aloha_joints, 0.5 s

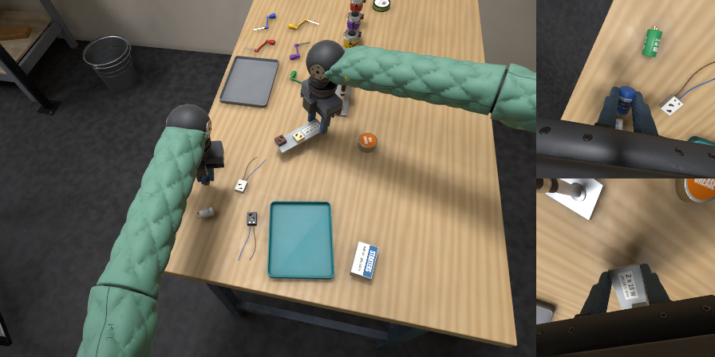R joints 90 23 -100 56 -82 79 -62, 1035 -186 48, 0 5 -100, -100 -6 0, 43. L joints 84 22 -88 58 81 -84 14, 1036 145 55, 7 4 -100, -39 -92 -7, 20. Torso joints 655. Camera 525 180 810, 48 -19 -86, -47 -88 -7
[1.474, 0.377, -1.544, 1.021, 1.414, -1.471, 0.243, 0.18, 1.562, 0.410, -1.749, 0.969, -1.434, 1.381, -1.086, 0.39, 0.655]

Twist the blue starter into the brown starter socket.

[1.629, 0.441, -1.710, 1.406, 0.924, -1.462, 0.832, 0.00, 1.673, 0.412, -1.740, 1.085, -1.392, 1.463, -0.962, 0.30, 0.654]
